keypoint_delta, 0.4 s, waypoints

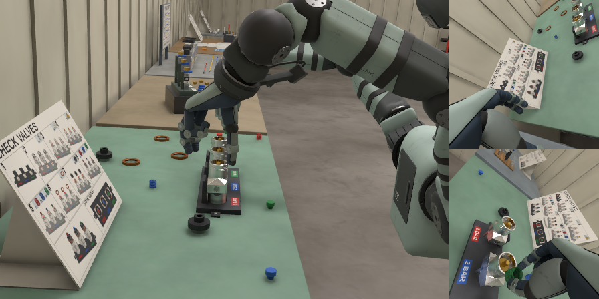R 31 365 1437, 0 100 0, -59 0 -81, 7, tips 13 26 105, 13 56 105, 5 37 56, -8 35 50. L -8 232 752, 1 100 -1, 75 -1 -66, 66, tips 13 0 105, 20 -79 106, 5 -78 106, -8 -34 55. Base. Camera 547, 2 29 96, 100 -5 0

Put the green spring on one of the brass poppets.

R479503569499499493501499511t500505499i500495499m500500500r500499501 L500500500496500503503500497t500500500i500500500m500500500r500500500 B500500500
